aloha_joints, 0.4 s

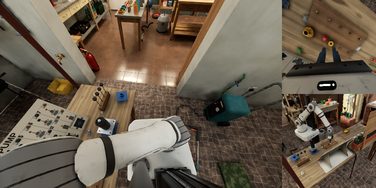R joints -108 44 104 0 34 -4, -102 500 89, 1 -3 -100, -93 -37 0, 22. Torso joints 532. Base. Camera -9 147 788, 52 -3 -85, -5 -100 0
[-1.885, 0.764, 1.815, 0.000, 0.597, -0.069, 0.20, 0.532, 0.000, 0.000, 0.000]

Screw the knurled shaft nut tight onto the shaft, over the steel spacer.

[-1.890, 0.797, 1.825, 0.003, 0.522, -0.143, 0.20, 0.532, 0.000, 0.000, 0.001]
